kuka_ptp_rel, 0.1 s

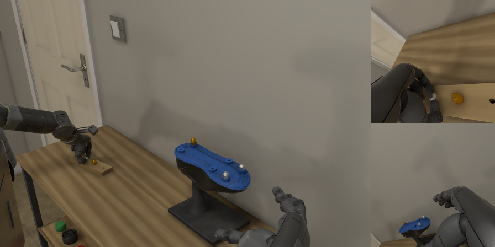R joints 39 38 -15 109 -76 53 -146, 461 -98 357, -21 95 -22, 93 27 25, 96, tips 15 -12 123, 21 106 124, 4 106 125, -13 107 122, -28 104 102. L joints 100 109 -127 75 61 -33 56, 189 799 12, 0 0 -100, -39 -92 0, 4, tips 18 -33 106, 18 -59 108, 7 -44 66, -10 -41 59, -21 -40 53. Torso joints 298. Base. Camera 246 -622 785, 20 88 -43, 97 -24 -6

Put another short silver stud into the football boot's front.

L: PTP_REL {A1 -0.40, A2 0.69, A3 1.57, A4 0.87, A5 -0.12, A6 -1.05, A7 -0.56}
L: GRIP(0.0)
